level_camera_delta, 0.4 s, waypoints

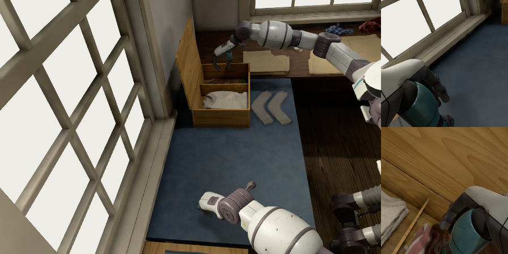R 77 992 1583, -2 100 0, -99 -2 14, 27, tips 22 35 153, 30 81 155, 6 82 154. L -16 1022 633, 9 99 15, 84 0 -54, 27, tips 21 -35 153, 30 -82 154, 6 -82 154. Base. Camera 1156, -8 67 74, 99 11 0

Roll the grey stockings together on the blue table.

R496500492500500500501t500499501i500501500m500500500 L499500500t500500501i500500500m500500500 B497493500
